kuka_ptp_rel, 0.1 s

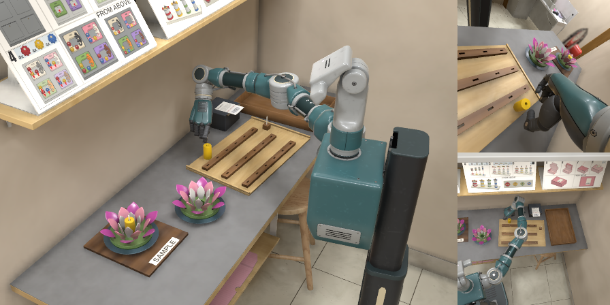R joints 88 52 -96 39 128 -100 -114, 559 -414 91, 0 0 -100, -21 98 0, 26, tips 16 18 107, 16 75 108, 6 43 74, -10 40 66, -21 39 60. Torso joints 649. Base. Camera -10 1113 1125, 25 -79 -56, -95 -30 0

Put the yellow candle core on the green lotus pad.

PTP_REL {A1 -0.51, A2 -0.21, A3 0.16, A4 -0.43, A5 -0.06, A6 0.18, A7 -0.39}
GRIP(25.9)
